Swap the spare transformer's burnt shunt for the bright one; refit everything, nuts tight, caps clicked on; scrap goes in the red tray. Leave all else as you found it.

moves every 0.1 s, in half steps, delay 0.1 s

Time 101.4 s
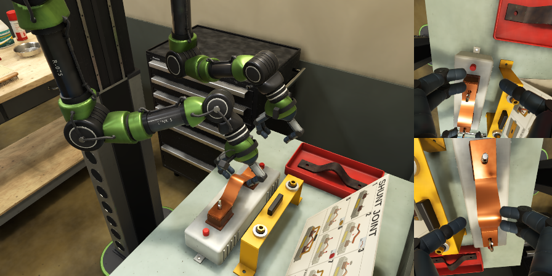C539 R518667408499600502419498558047t500467629i512532631m488532630e419627422 L549662445499600501585501447047t500532630i512469631m488469631e476627516

R534508385498500501500 L526534394501508502500
R534510385 L523534393500508503500
R534510387 L521532400
R531510397500500500500 L520530408498506501500
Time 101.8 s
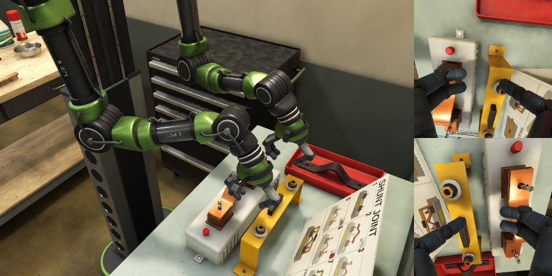C539 R525669389497600502419497558047t500467629i512532631m488532630e428626419 L554668427498600502583503444046t500532630i512469631m488469631e486626504

R524516423 L516524429
R513520452 L511516449500504500500
R506516478 L505508471
hold
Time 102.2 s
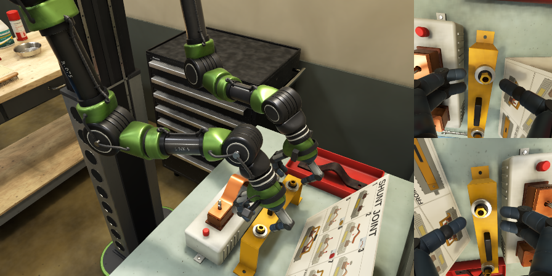C539 R529672376497600503419496558047t500467629i512532631m488532630e435625415 L557672415497600502581504442046t500532630i512469631m488469631e493624494

hold
R497500502
hold
R498500501
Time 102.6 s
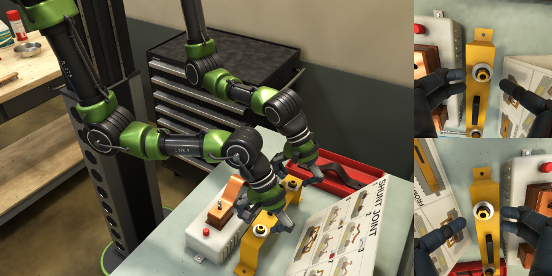C539 R529672376497600502419497558047t500467629i512532631m488532630e435625415 L557672414497600502581503442046t500532630i512469631m488469631e493624493

hold
hold
L500500503
hold
hold
